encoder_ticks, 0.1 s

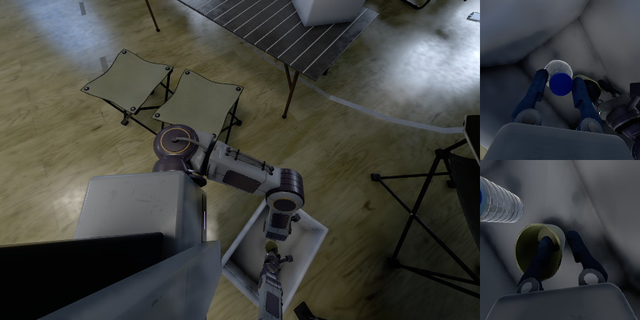R joints 45 5 37 46 -2 16 113, 334 -94 103, 38 25 -89, 55 -83 0, 20. L joints 82 -19 23 82 32 22 -163, 352 45 240, 39 1 -92, 0 -100 -1, 34. Torso joints 43. Base. Camera 164 56 1060, 3 36 -93, 100 -7 0
2563,2103,2466,2569,2022,2235,3339,20,2986,1827,2305,2982,2413,2298,198,34,43,0,0,2048

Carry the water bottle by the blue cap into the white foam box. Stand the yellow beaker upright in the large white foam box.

2564,2103,2466,2569,2022,2235,3339,40,2986,1828,2304,2980,2411,2298,197,60,43,0,0,2048
